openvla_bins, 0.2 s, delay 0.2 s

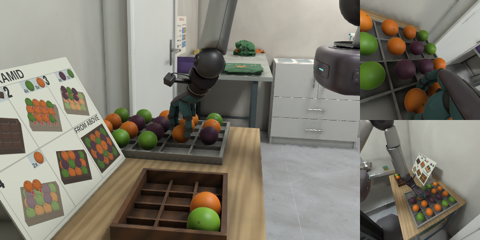R 4 31 1087, -1 96 26, -50 -23 83, 50, tips 15 14 125, 24 78 126, 6 78 126, -10 40 66, -21 39 59. Base. Camera 1205, 1 -96 -27

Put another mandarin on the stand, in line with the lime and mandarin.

128 128 128 128 128 128 90 129 136 127 127 125 127 128 125 128 128 128 125 129 128 126 128 128 128
